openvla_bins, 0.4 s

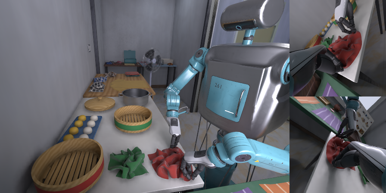R 145 242 699, -3 95 32, -8 32 -94, 0, tips 13 43 125, 22 44 123, 3 49 126. L 176 303 543, -7 93 37, 89 22 -40, 0, tips 14 -38 126, 21 -48 125, 7 -50 126. Base. Camera 1274, 3 -93 -36

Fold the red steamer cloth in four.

124 103 122 124 137 132 0 128 128 128 128 128 128 128 128 128 123 103 119 131 119 128 0 128 128 128 128 128 128 128 128 128 128 128 128
